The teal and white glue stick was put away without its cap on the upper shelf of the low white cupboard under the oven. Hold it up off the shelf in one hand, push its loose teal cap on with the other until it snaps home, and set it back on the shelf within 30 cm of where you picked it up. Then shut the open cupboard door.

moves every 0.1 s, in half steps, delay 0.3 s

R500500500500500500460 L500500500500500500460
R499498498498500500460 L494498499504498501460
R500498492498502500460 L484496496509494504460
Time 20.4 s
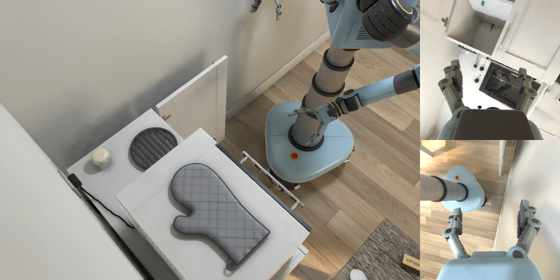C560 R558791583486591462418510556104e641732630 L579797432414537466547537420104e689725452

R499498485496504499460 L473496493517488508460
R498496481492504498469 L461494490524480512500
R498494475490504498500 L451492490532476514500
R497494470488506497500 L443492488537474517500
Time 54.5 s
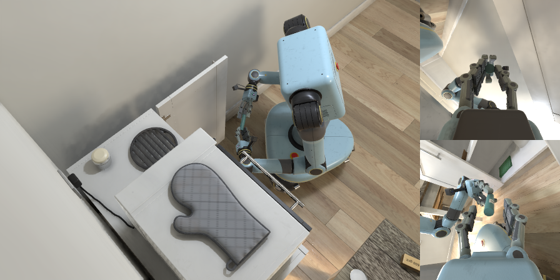C560 R539899515476531408456581538056e632875564 L535904498494517598413450503020e616879438

R519486540 L491496494495502503500
R531482549 L480492483488502507500
R532484545 L464486471478504513500
R527490533 L450482459469506519500
R516494518 L439476448462508522500
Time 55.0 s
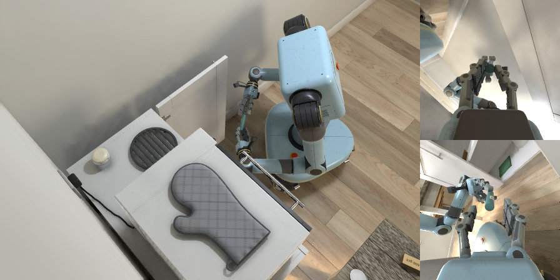C560 R541897520476531408456581538056e634874573 L534904497495518598414450504020e615879437

L430472440457508524500
R502500500 L427468435454508528500
L428464433452508527500
L430460433452506527500
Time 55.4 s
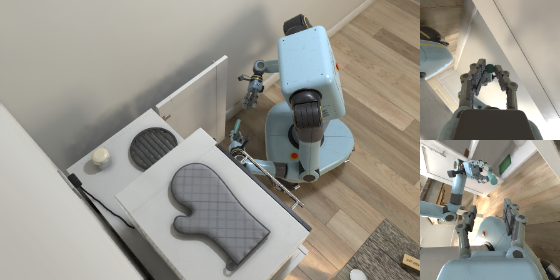C560 R547895527476531408456581538056e639868588 L524900488495539592421442521020e605880428

L432458432452504527500
L435454430452504527500
L435452428452504527500
L434450426452504527500
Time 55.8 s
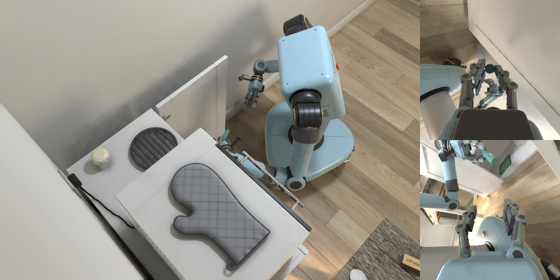C560 R547895528476530408456581538056e639868588 L508892474490567573436439547020e589878419

L434448424452502527500
L435450422453502525500
L435452420453502525500
L436454418453502523500
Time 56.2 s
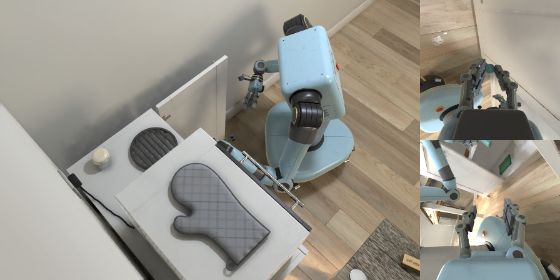C560 R547895528476530408456581538056e639868588 L494882458476585546449448569020e573875415

L436454416454502522500
L437460414454502520500
L435466414454504518500
L438480419459504515500
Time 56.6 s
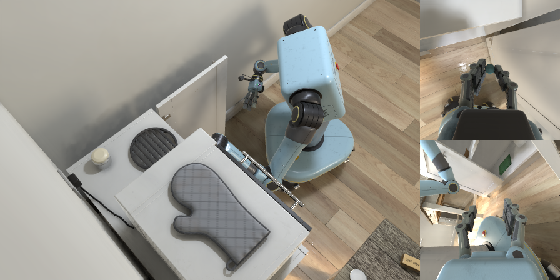C560 R547895528476530408456581538056e639868588 L480872440460590516459467585020e561871415

L443496428467502510500
L455512450476502506500
L467520473
L483518492496500501500
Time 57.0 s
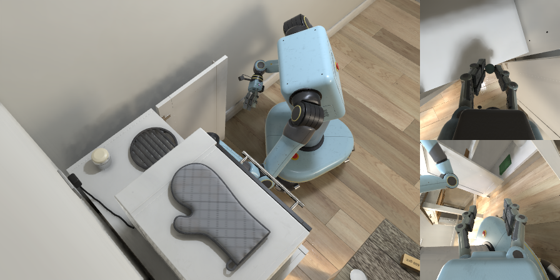C560 R547895528476530408456581538056e639868588 L466864421449586489464490593020e553867415

hold
hold
L500500500
hold
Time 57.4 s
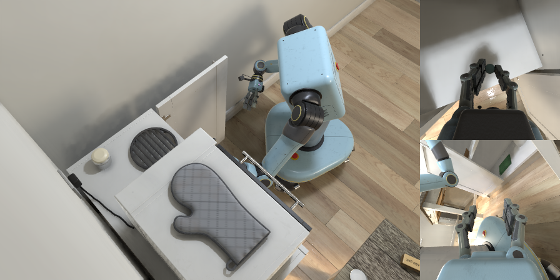C560 R547895528476531408456581538056e639868588 L458867414447583480465500594020e552867416

L500504500
L502508500
L502510499
L500508500
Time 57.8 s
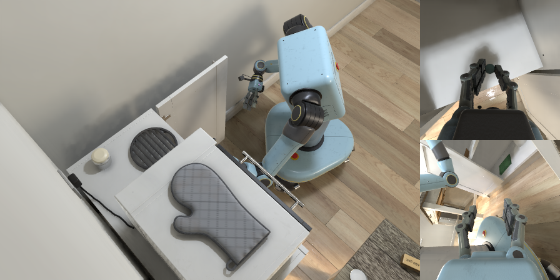C560 R547895528476531408456581538056e639868588 L458868414447583480465500594020e552867417

L500508500
L500498500
hold
hold
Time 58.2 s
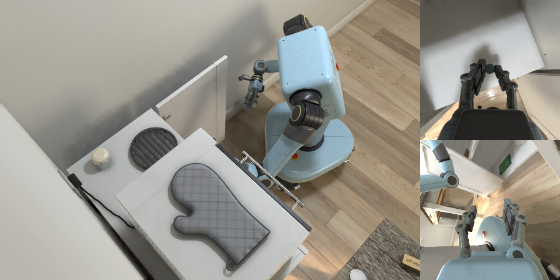C560 R547895528476530408456581538056e639868588 L458869414447582480465500594020e553868417

hold
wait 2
L500500500500500500528
hold
hold
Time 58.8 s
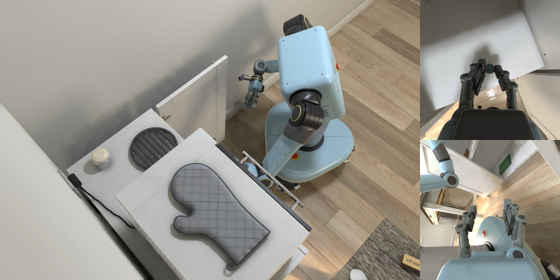C560 R547895528476530408456581538056e639868588 L458869414447583480465500594020e553868417

hold
hold
L502498500
L508498502
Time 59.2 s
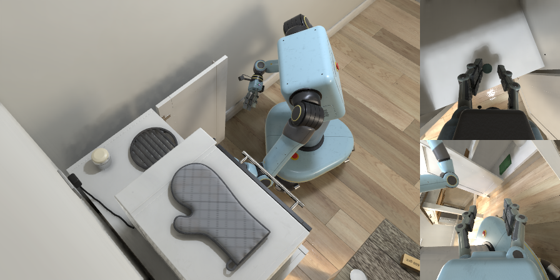C560 R547895528476531408456581538056e639868588 L458869414447583480465500594040e553868417

L517496506
L532496514500502500500
L547494526500506500500
L549496543498516500500
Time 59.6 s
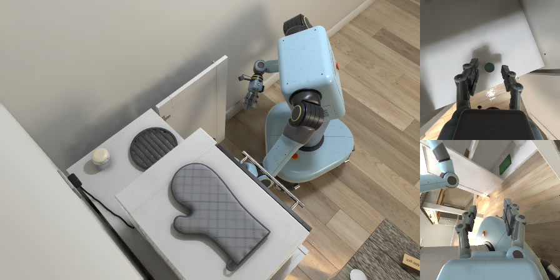C560 R547895528476531408456581538056e639868588 L459869414447583480465500594048e553868416

L540502565498532500500
L527506581498546500500
L516510586498550500500
L507514588500550500500
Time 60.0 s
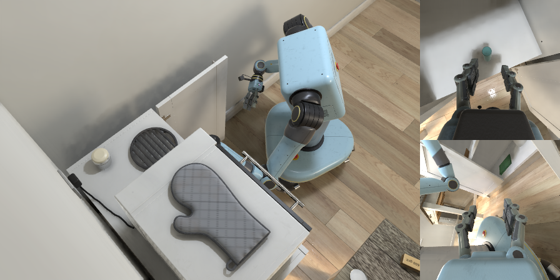C560 R547895527476530408456581538056e639868588 L467868420446582483471501596048e559871417

L503516589500548500500
L502514585500546502500
L503514573501540502500
L503510556501532502500
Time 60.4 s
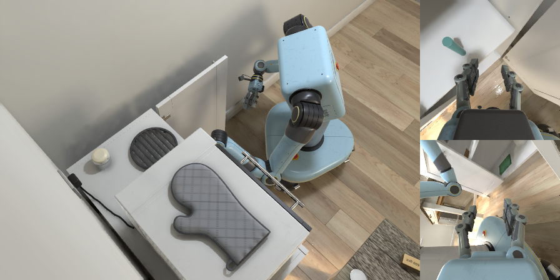C560 R547895528476531408456581538056e639868588 L471871438443582501506502600048e563876426

L503506540502524500500
L502504525500514500500
L501502511500506500500
hold
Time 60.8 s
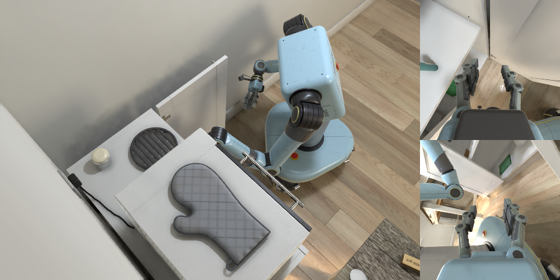C560 R547895527476531408456581538056e639868588 L472874454445581518535503594048e563878437

hold
R500498500 L500496500
R500492500e500496500 L500490500e500494500
R500484500e500488500 L500482500e502484500
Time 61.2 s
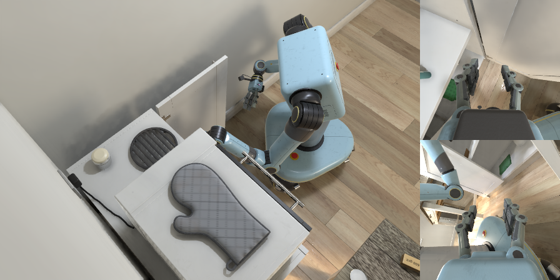C560 R547895528476531408456581538056e639868588 L472874457446581522541502591048e563879439

R500476500e500482498 L500474500e504476501
R500472500500500502500e501478496 L500470500500500502500e506468501
R500464500e501472496 L500464500e506462501
R500456500e500468498 L502456500e503456503
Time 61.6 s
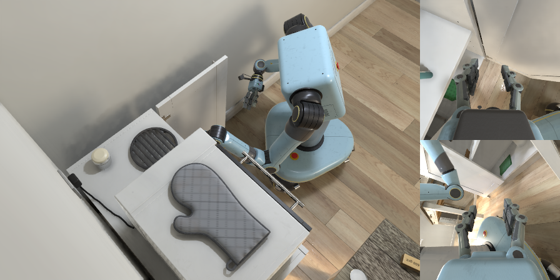C560 R547893528476530408456581538056e639867588 L472872457446581522541502591048e563877439

R500452500e500466500 L502448500e500452502
R500450500e500466500 L500446500e498450501
R500452500e500466498 L500452500e500452502
R500456500e500466498 L500458500e504454501
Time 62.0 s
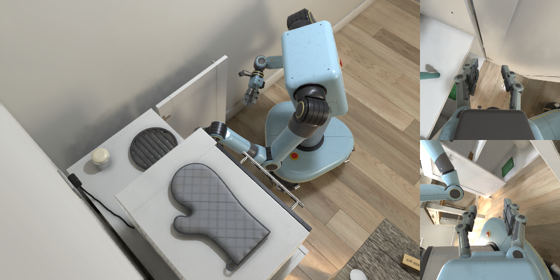C560 R546885528476530408455581538056e639861588 L472864457445581522541503591048e564869439

R500460500e501466496 L500460500e506456501
R500460500e501466496 L502458500e506454501
R500458500e501464496 L502456500e506454501
R502456500e501464496 L500456500e504452501
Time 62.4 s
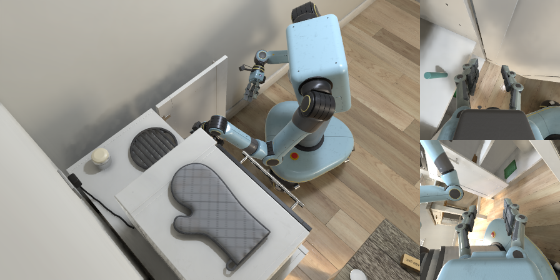C560 R546874528476530408455581538056e639854588 L472853457445581522541503591048e564858440

R502456500e501464496 L500456500e504454501
R500458500e501464496 L500458500e506454501
R500456500e499464496 L500458500e506454501
R500458500e501464496 L502458500e506454501
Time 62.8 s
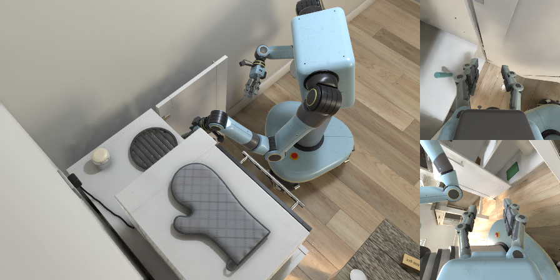C560 R546865528476530408455581538056e639846587 L472844457445581522541503591048e564848440

R500458500e501464496 L502456500e504454501
R500458500e501464496 L500458500e504454501
R502460500e501464496 L500460500e506454501
R502458500e501462496 L500458500e504454501
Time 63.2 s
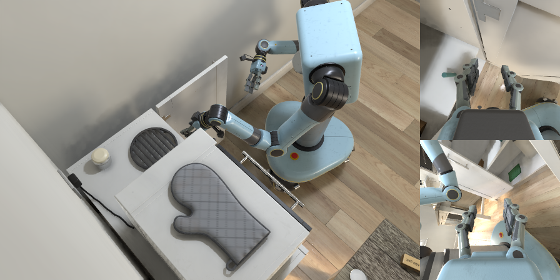C560 R546856528476530408455581538056e639838586 L472835457445581522541503591048e565837441

R500458500e501462496 L502458500e504454501
R500456500e501462496 L502458500e504454501
R502458500e501462496 L500460500e504454501
R502458500e501462496 L500458500e504454499
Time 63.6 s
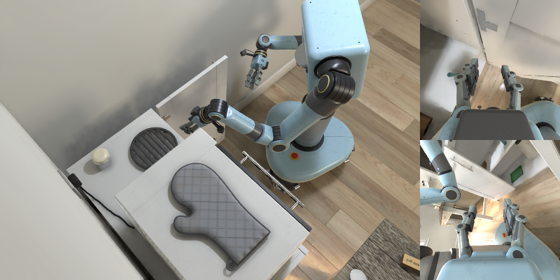C560 R546847528476530408455581538056e640829586 L472826457445581522541503591048e566827441

R500458500e499462496 L500456500e502454499
R500460500e499462496 L502458500e504454499
R500458500e500462498 L502458500e504454501
R502458500e500462498 L500460500e502454500
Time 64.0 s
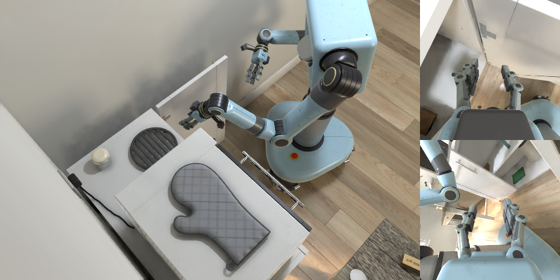C560 R546838528476530408455581538056e640821585 L472817457445581522541503591048e567817442

R502460500e500462498 L500462500e504456499
R500460500e499462496 L502460499e504456499
R500460498e499462496 L502460499e502454499
R500460498e499462496 L500460500e502454500
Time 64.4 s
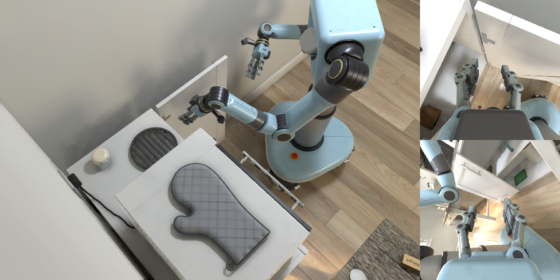C560 R546829528476530408455581538056e640813585 L472808457445581522541503591048e568807442

R502458500e500462498 L500458500e500454500
R502460500e500462500 L500460500e502456500
R502464500500500498500e499462498 L502464500500500498500e502458500
R500468500e499462496 L502470500e506458501
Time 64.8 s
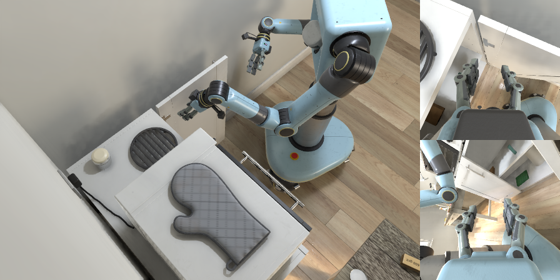C560 R546820527476530408455581538056e640804584 L472799457445581522541503591048e569797442

R500474500e499464496 L500476500e508462500
R500482500e500476498 L500482500e506476501
R500490500e500490500 L502490500e502488500
hold
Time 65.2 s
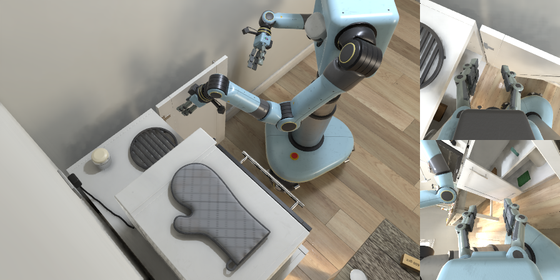C560 R547812528476531408456581538056e640796584 L472792457446581522541502591048e569788442

L500496500
hold
hold
hold
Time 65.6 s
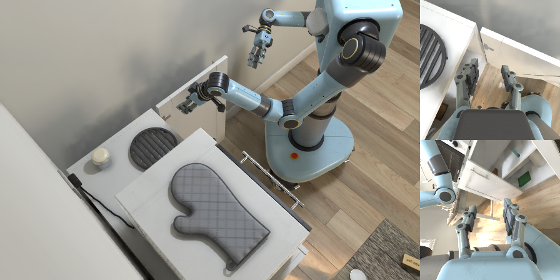C560 R547810527476531408456581538056e640792583 L472790457446581522541502591048e570784442

L497500514500506500472
L491502529500514500500
L486504548498522500500
L484506566498530500500
L479506584498538501500
L475506593500542502500
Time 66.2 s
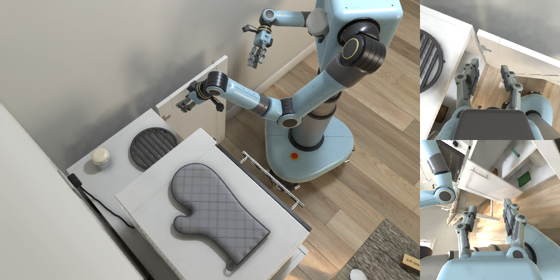C560 R547810527476531408456581538056e640793583 L471790460447581525546502589042e569784444

L476504597500542502500
L478506598500542502500
L488516592498544501500
L497528580498546501500
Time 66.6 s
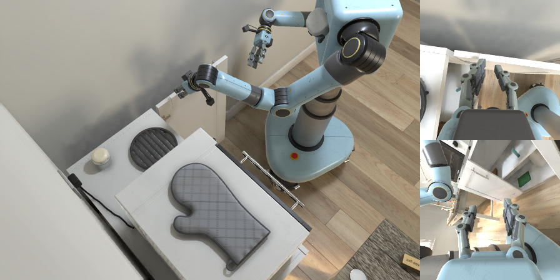C560 R547810527476531408456581538056e640793583 L466792477456581537568503573020e563779454

L503546556498538500500
L504558534498526500500
L502552517
L498536508
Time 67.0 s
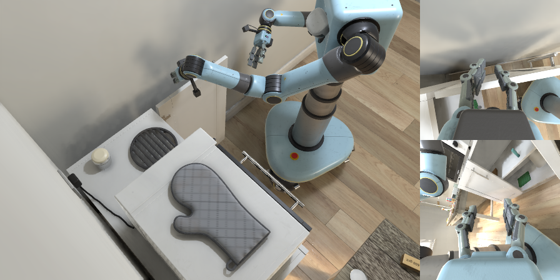C560 R547810528476531408456581538056e640793583 L463796497470582549588504547020e556772463

L500518502500500500500
hold
hold
hold
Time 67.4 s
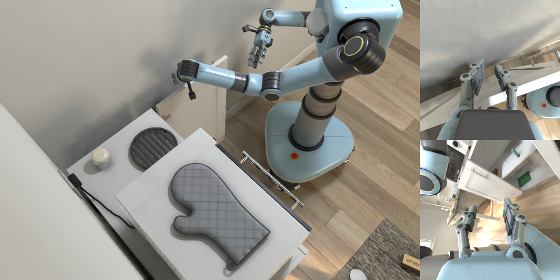C560 R547810528476531408456581538056e640793583 L463806503476582552593504536020e555771464

L500500500
hold
L505498497
L511498490500500502500
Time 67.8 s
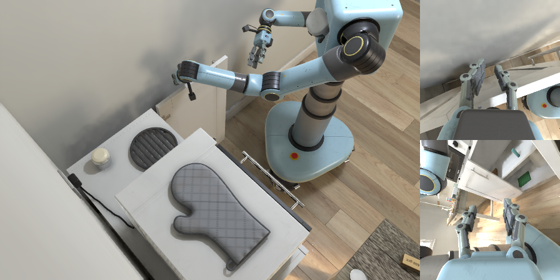C560 R547810528476531408456581538056e640793583 L463807503477582552593504536020e555771464

L518500486
L525500483500502502500
L532500479497500505500
L546502470494500507500
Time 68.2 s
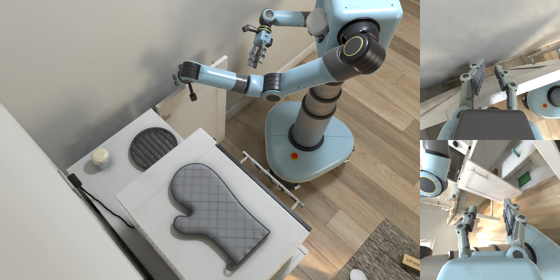C560 R547810528476531408456581538056e640793583 L465807501476582551593505536020e556772464

L554502464494500509500
L558504459491498510500
L554504456492496508500
L551502451492496508500
